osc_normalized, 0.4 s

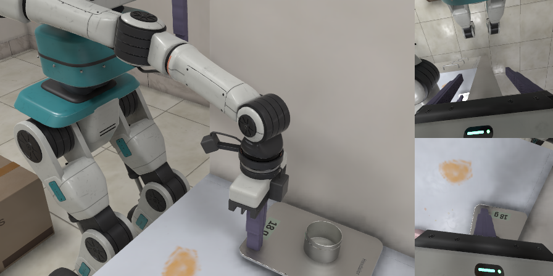R 633 -219 31, -1 2 -100, -10 99 2, 0. L 372 -8 290, 0 0 -100, 0 100 0, 128. Camera 899 -748 626, -48 69 -54, 82 57 0

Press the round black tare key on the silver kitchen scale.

[-0.001, 0.003, 0.083, 0.000, 0.000, 0.000, 1.00, 0.000, 0.000, 0.000, 0.000, 0.000, 0.000, -1.00]
